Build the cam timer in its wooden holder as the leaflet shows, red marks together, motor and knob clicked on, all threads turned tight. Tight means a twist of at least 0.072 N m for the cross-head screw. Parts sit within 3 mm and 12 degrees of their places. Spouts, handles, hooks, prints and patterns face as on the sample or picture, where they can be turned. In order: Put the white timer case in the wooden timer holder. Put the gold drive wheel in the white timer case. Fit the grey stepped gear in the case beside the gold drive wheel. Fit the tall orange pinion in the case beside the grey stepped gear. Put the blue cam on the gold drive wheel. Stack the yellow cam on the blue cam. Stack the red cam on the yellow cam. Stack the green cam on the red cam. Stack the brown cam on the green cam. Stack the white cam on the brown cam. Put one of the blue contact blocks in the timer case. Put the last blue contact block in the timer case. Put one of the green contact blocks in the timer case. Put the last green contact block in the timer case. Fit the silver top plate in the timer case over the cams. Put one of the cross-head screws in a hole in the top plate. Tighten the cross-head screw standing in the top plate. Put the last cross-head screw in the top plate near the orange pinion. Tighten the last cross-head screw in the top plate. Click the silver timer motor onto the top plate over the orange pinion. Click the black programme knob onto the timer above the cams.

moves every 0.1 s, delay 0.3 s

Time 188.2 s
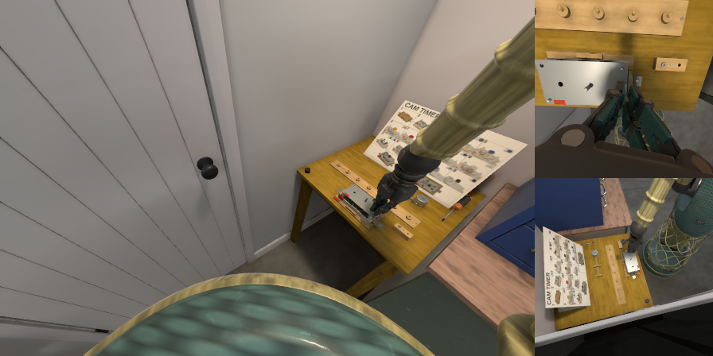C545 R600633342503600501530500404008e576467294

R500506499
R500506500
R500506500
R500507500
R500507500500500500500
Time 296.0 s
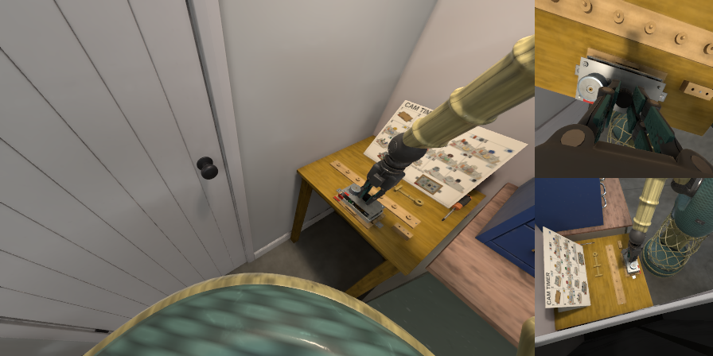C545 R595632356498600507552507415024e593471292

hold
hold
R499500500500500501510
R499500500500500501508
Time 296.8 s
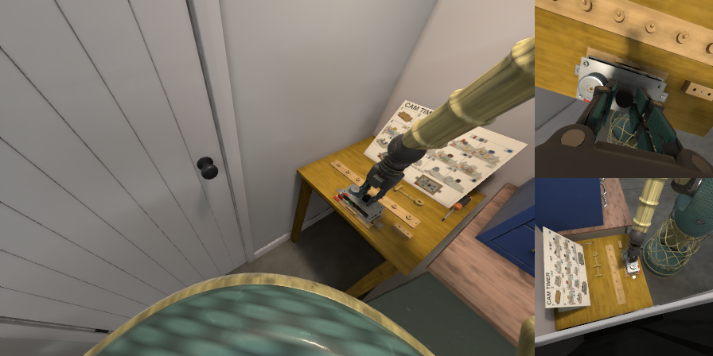C545 R595633356497600507552507415032e594471292

R499483495
R498475487
R495472475500500500540
R493472462500500500540e495477456
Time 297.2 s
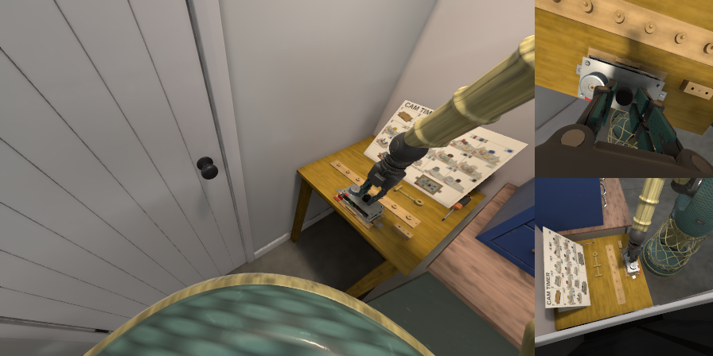C545 R595628354497600506552507415032e594469288

R491476458500500500540e495479455
R492481460500500500540e494483460
R494488468499500500518e494488470
R496494478e496493481
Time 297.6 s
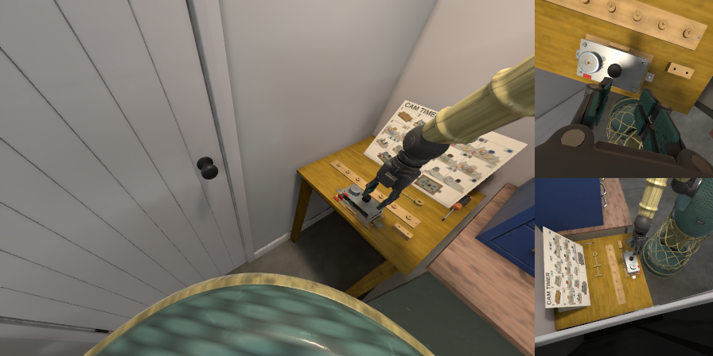C545 R592618341497600507552508415072e591460271

R498498488
hold
hold
hold
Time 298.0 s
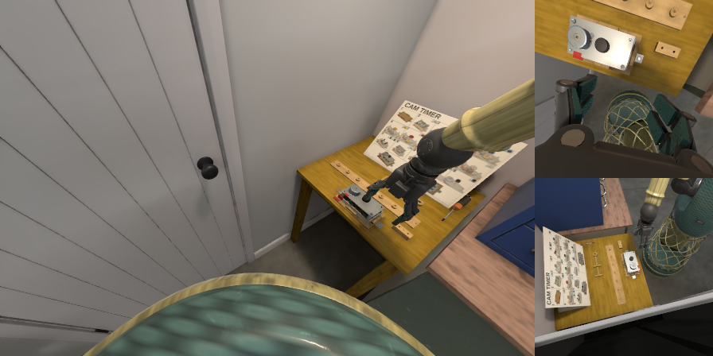C545 R590614331497600507552508415090e589456261

hold
hold
hold
hold
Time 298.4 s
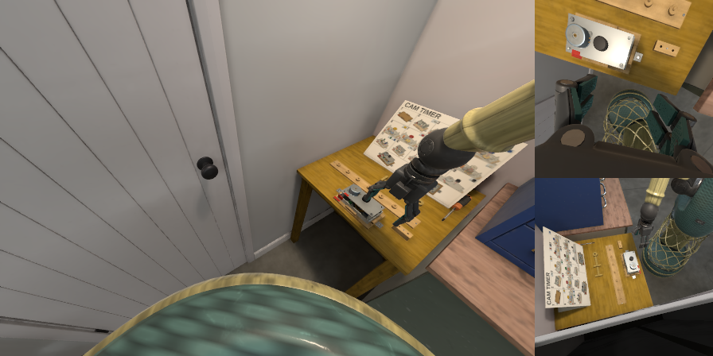C545 R590614330497600506552507415090e589456261

R499500500
hold
hold
hold
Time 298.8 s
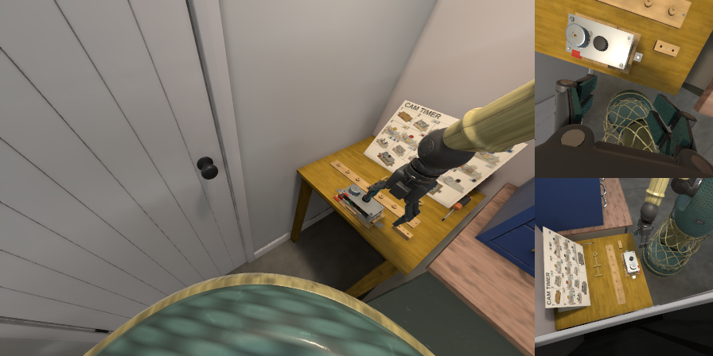C545 R590614330497600506552507415090e589456261

hold
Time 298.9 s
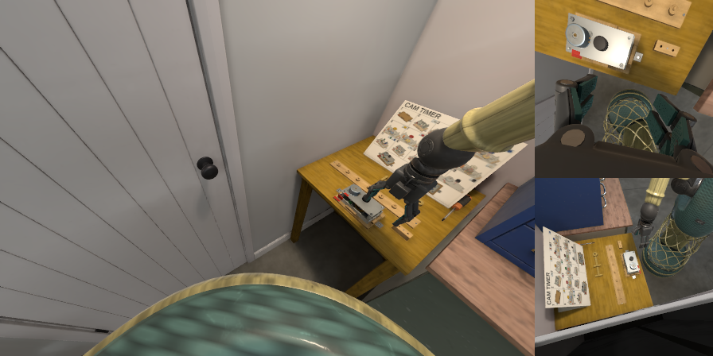C545 R590614330497600506552507415090e589456261

hold
R500500500
done
